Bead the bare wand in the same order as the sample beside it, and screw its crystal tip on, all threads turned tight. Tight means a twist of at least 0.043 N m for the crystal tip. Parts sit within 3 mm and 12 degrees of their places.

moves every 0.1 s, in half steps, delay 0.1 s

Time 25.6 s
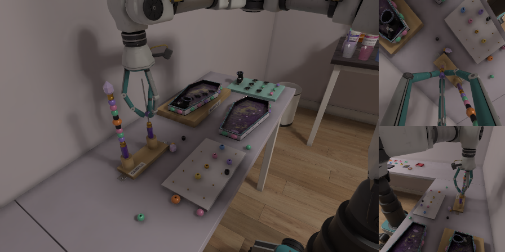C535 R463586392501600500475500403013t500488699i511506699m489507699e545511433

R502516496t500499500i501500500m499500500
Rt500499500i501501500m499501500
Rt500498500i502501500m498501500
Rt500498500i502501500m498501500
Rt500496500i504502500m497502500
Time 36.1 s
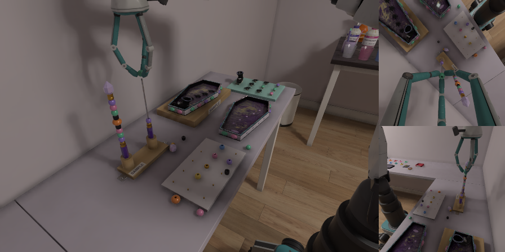C535 R463554392500600500475500403013t500488699i511506699m489506699e546494430

R499514496
R501514497
R502510496
hold
hold
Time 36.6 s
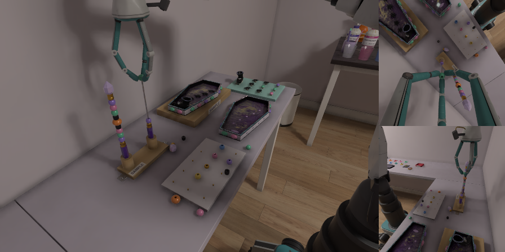C535 R463557392500600500475500403013t500488699i511506699m489507699e546496430

hold
R501526497
R501556497e501528509
R501590497e498546511
R499610498e499554513
R502622496i491496497m508494497e499564513
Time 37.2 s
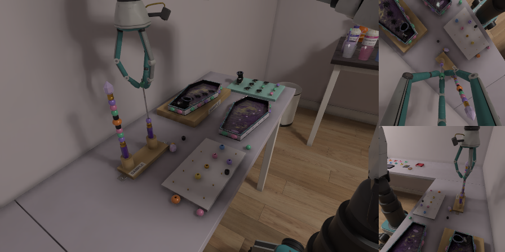C535 R463564392500600500475500403013t500488699i511506699m489507699e546499431

R501620497e497564509
R502602496e497554507
R502576496t500504499i494497498m506496498
R501544497t500501499i498499499m502499499
R501522497t500499500i501500500m500501500
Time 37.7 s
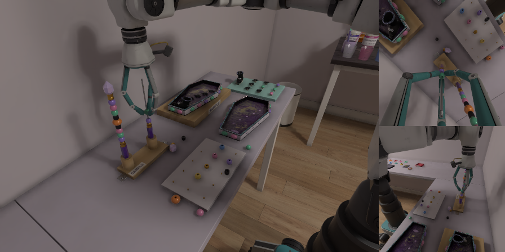C535 R463585392500600500475500403013t500488699i511507699m488506699e546510433

Rt500499500m499501500
Rt500498500i502501500m499501500
Rt500498500i502501500m498501500
Rt500497500i503502500m497501500
Rt500497500m497501500
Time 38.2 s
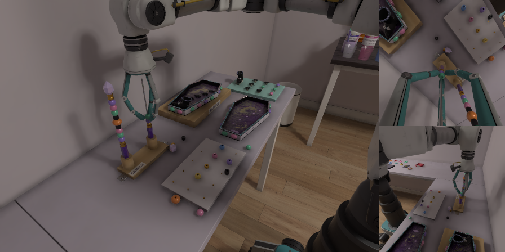C535 R463588392500600500475500403018t500485699i513508699m487508699e546511433

Ri502501500m498501500
Rt500498500
Ri501500500m500501500
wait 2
R501472497
R501442497
R501404497
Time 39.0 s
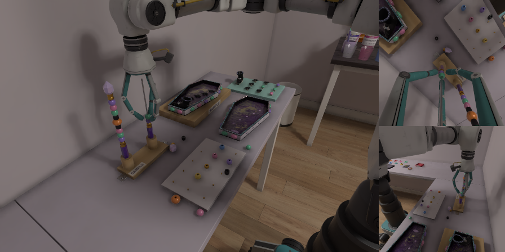C535 R463588392500600500475500403025t500481699i516509699m484509699e546511433

R501378497e500438490
R501362497
R501356497
R504370495
R510394493
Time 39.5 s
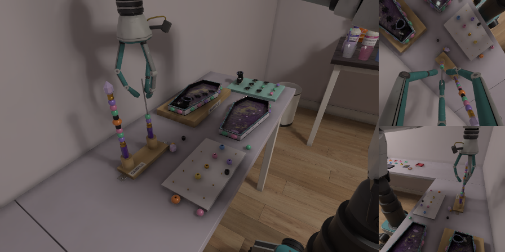C535 R463569392500600500475500403025t500481699i516509699m484509699e546500431

R530440487e514468503
R550486481
R571536473
R585570469
R593592466
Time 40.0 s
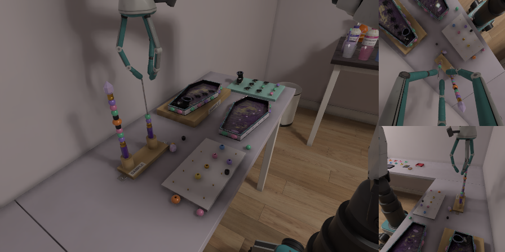C535 R469555390499600500475500403025t500481699i516509699m484509699e550494433

R594602468e546546546
R596606466e543550541
R594606468e544550540
R594608468e541554535
R593608470e539558532
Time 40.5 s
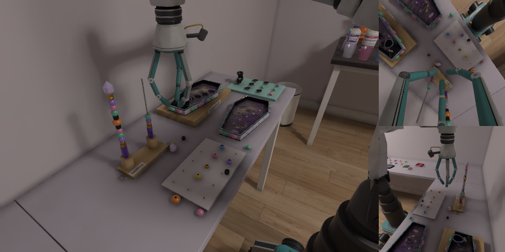C535 R487575384499600501475500403025t500481699i516509699m484509699e558503442

R593608470e540556531
R595608472
R590608473
R584606474
R566592479
